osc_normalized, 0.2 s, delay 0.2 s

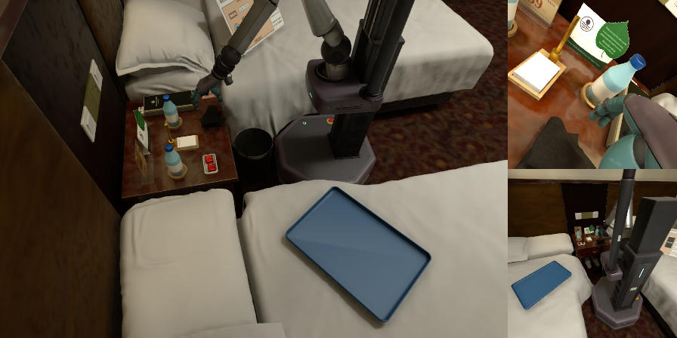R 580 43 652, 0 0 -100, 99 11 0, 84, tips 15 -3 124, 24 96 126, 6 96 125, -10 40 66, -21 39 59. Base. Camera 476 1063 1546, -5 -59 -80, -100 10 -1

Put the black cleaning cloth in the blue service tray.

[-0.001, 0.001, -0.096, 0.000, 0.000, 0.000, -0.75, 0.000, 0.000, 0.000, 0.000, 0.000, 0.000, 0.000, 0.000, 0.000, 0.000, 0.000, 0.000, 0.000, 0.000, 0.000, 0.000, 0.000, 0.000]
